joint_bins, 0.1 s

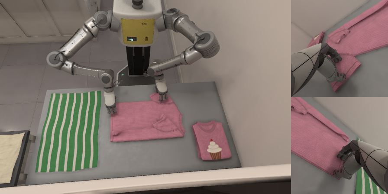R joints 53 60 -72 131 29 -79 86, 579 -177 817, 2 0 -100, 100 4 2, 44, tips 14 21 134, 25 81 136, 7 81 135, -11 82 131. L joints 106 43 -115 127 -127 74 -44, 495 141 817, 2 1 -100, -94 -34 -2, 49, tips 13 -18 134, 25 -83 136, 7 -83 135, -11 -84 131. Torso joints 626. Base. Camera 1014 -6 1844, -44 4 -89, 4 100 3

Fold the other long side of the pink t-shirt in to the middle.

128 128 128 128 128 128 128 109 128 128 128 128 128 128 128 128 128 128 127 128 128 128 128 128 128 128 128 121 128 128 128 128 128 128 128 128 128 128 129 128 128 128 128 128
